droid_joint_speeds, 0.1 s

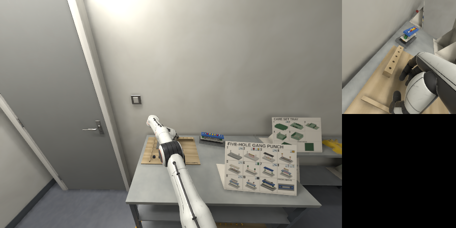R joints -5 66 38 -69 102 90, 829 -88 41, 16 -5 -99, -30 -96 0, 18, tips 24 38 154, 25 94 156, 9 62 105, -14 57 94, -30 55 85. Torso joints 510. Base. Camera 31 132 756, 85 -24 -46, -27 -96 0

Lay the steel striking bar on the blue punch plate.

[0.00, 0.02, -0.03, -0.01, 0.02, -0.01, 0.87, 0.000, 0.000, 0.000, 0.000, 0.000, 0.000, 0.000, 0.000, 0.000, 0.000, 0.000, 0.000, 0.000, 0.000, 0.000, 0.000, 0.023, 0.074, 0.00]
